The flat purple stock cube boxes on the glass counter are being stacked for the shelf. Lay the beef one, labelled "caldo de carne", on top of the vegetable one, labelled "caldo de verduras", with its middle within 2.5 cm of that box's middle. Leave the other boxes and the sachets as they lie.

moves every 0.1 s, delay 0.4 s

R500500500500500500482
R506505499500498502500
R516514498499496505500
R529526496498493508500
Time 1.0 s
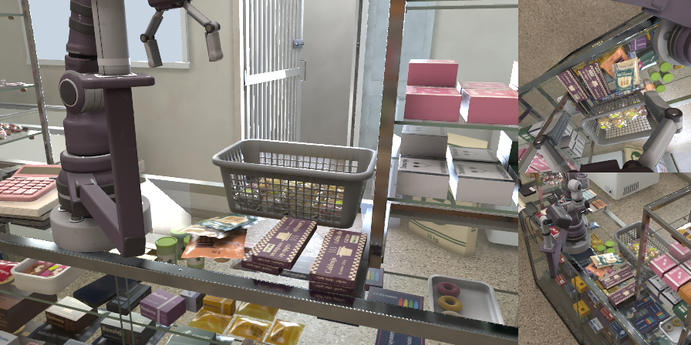C518 R473507398515599504415511551092e437473425

R540536495497491510500
R547544495496490510500
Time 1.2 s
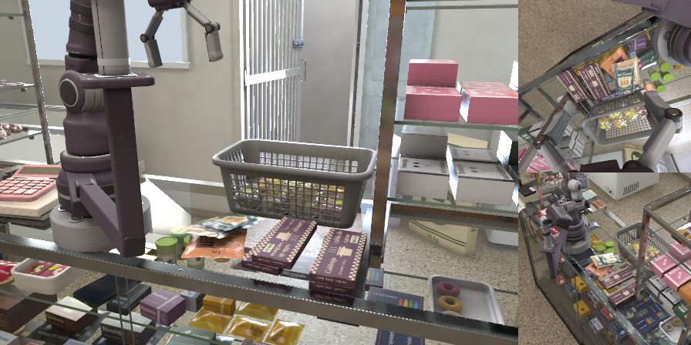C518 R474507398515599504415510551088e437473425

R550548495494490509500
R551551494492490506500
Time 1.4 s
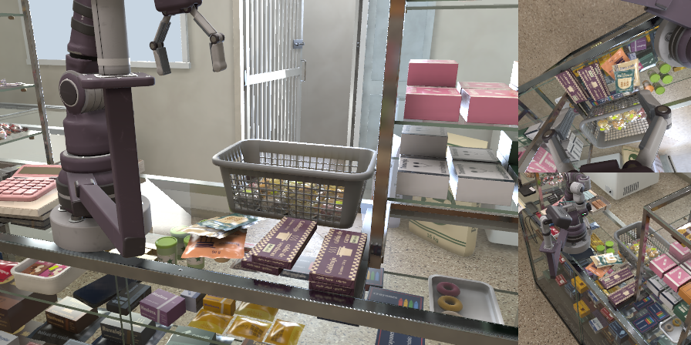C518 R478511397510599504413507548074e441474423

R551552494490491502500
R550552493489492499500
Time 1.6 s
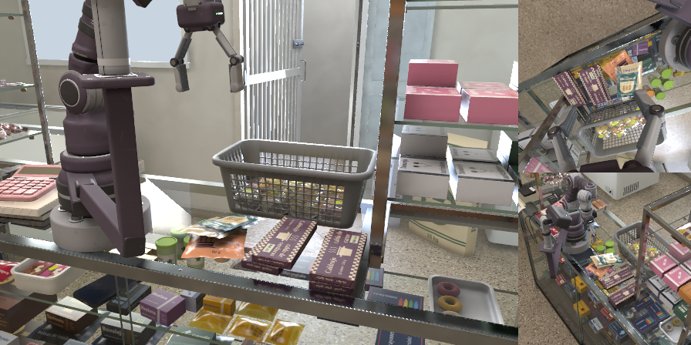C518 R485517397504600502410502543074e449478421

R550553493488493496500
R549554492488494493500
